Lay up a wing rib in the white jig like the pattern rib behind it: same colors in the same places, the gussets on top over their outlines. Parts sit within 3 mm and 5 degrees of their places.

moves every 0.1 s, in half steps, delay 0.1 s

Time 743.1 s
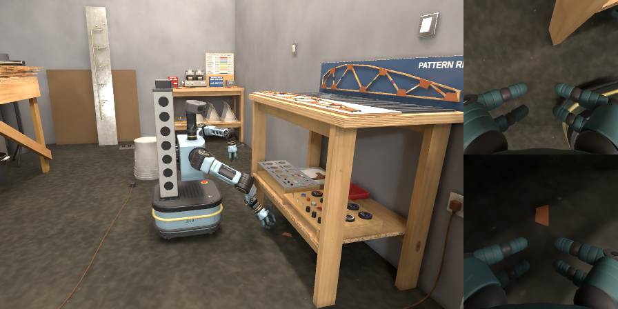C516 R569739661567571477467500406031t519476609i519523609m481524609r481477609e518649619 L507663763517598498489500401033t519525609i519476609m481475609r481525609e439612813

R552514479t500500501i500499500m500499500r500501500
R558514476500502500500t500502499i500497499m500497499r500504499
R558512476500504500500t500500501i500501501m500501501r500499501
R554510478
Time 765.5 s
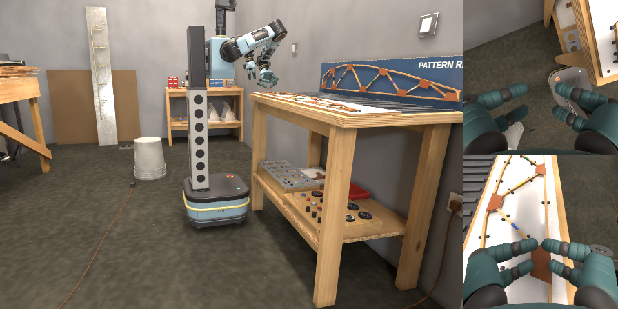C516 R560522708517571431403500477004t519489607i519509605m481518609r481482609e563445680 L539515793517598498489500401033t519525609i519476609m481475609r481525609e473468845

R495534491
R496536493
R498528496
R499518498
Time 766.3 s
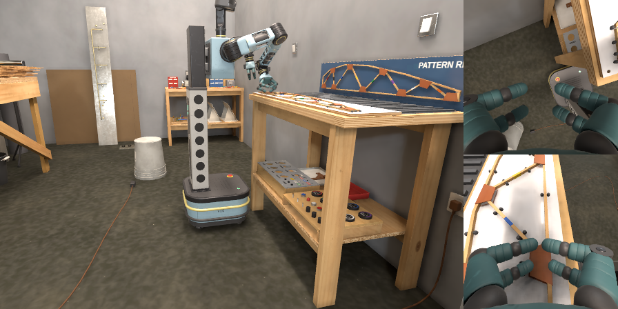C516 R559529707517571431403500477004t519489607i519509605m481518609r481482609e564449681 L539515793517598498489500401033t519525609i519476609m481475609r481525609e473468845

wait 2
Rt500499500i500501500m500493496r500507496
R499498498t500494501i500507502m500498498r500502498
Rt500488502i500513504m500504500r500496500
Rt500488503i500514504m500506501r500493501
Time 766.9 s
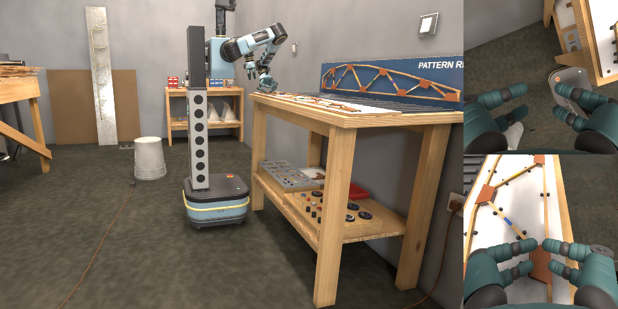C516 R559529707517571431403500477006t519488607i519510606m481518609r481482609e564449681 L539515793517598498489500401033t519525609i519476609m481475609r481525609e473468845

R499494498t500491502m500507501r500493501
R499484498503500501500i500506501
R498452496514500504500m500502500r500498500
R497420495529500507500
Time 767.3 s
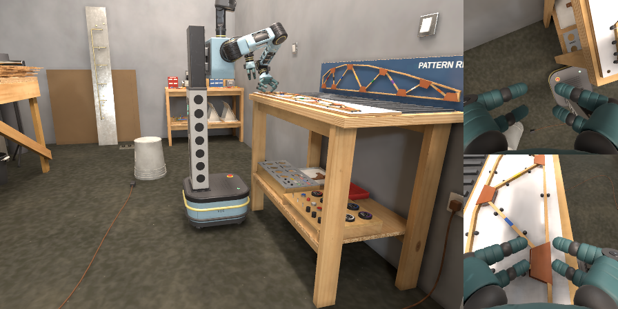C516 R559528707517571431403500477032t519476610i519523609m481524609r481476609e564448681 L539515793517598498489500401033t519525609i519476609m481475609r481525609e473468845

R497402495539500509500
R499404494540500511500
R500432496529500507500
R499462498
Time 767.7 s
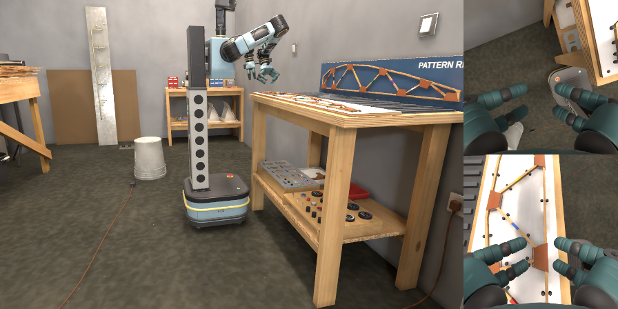C516 R559515706513583446403500477033t519475610i519525609m481525609r481475609e563440666 L539515793517598498489500401033t519525609i519476609m481475609r481525609e473468845

hold
hold
hold
hold
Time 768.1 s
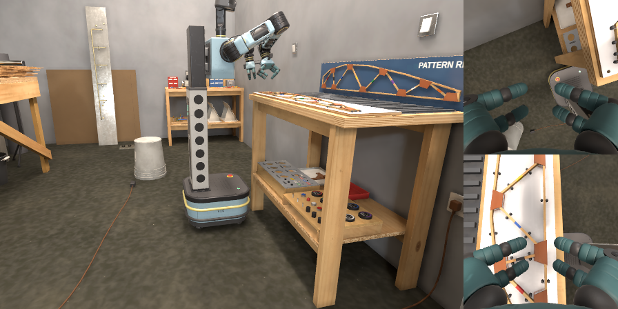C516 R559510707512587452403500477033t519475610i519525609m481525609r481475609e562438661 L539515793517598498489500401033t519525609i519476609m481475609r481525609e473468845

hold
hold
hold
hold
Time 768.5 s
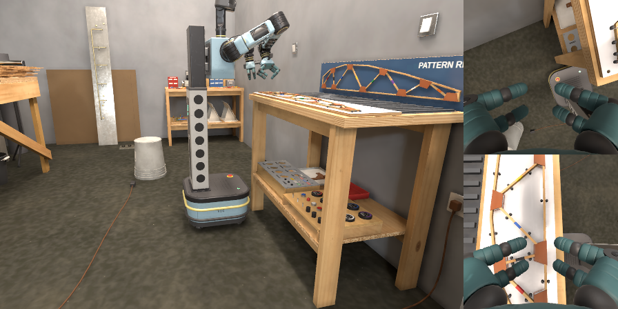C516 R559510707512587451403500477033t519475610i519525609m481525609r481475609e562438661 L539515793517598498489500401033t519525609i519476609m481475609r481525609e473468845

hold
hold
hold
hold
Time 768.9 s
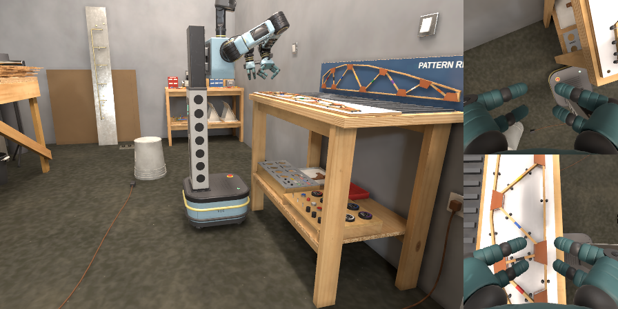C516 R559510707512587451403500477033t519475610i519525609m481525609r481475609e562438661 L539515793517598498489500401033t519525609i519476609m481475609r481525609e473468845

done
